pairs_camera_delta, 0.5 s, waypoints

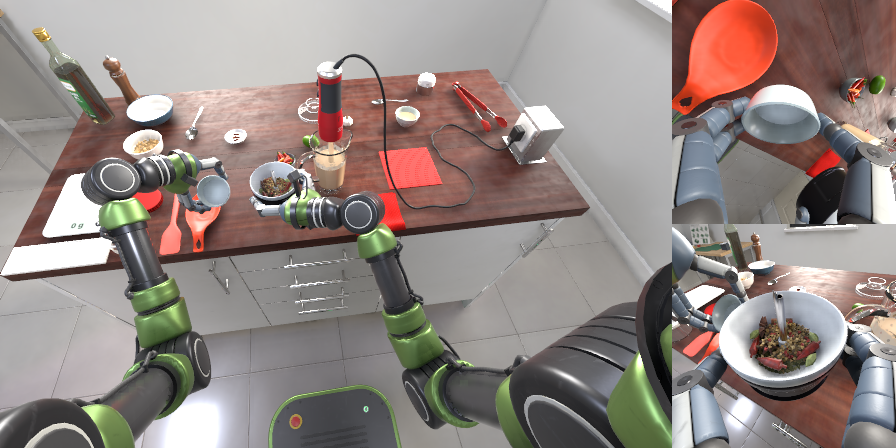R -134 -80 703, -57 -42 70, 79 -51 34, 99, tips 0 -58 145, 12 58 147, -12 58 147. L -300 -84 753, 24 21 95, 56 -83 4, 65, tips 0 39 145, 12 -42 146, -12 -44 147. Base. Head -9 56. Camera 696, 0 -56 -83

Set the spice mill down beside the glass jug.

R: position x=+0 y=+0 z=+0 grip=-15 thumb thumb_x=+0 thumb_y=+28 thumb_z=-1 index index_x=+0 index_y=-26 index_z=+1 middle middle_x=+0 middle_y=-22 middle_z=+1 | L: position x=+56 y=+48 z=+20 rotation rx=-28.2 ry=+4.4 rz=-4.1 grip=-14 thumb thumb_x=+0 thumb_y=-26 thumb_z=-7 index index_x=+0 index_y=+23 index_z=-4 middle middle_x=+0 middle_y=+24 middle_z=-3 | base forward=+0 left=+0 turn_left=+0.0
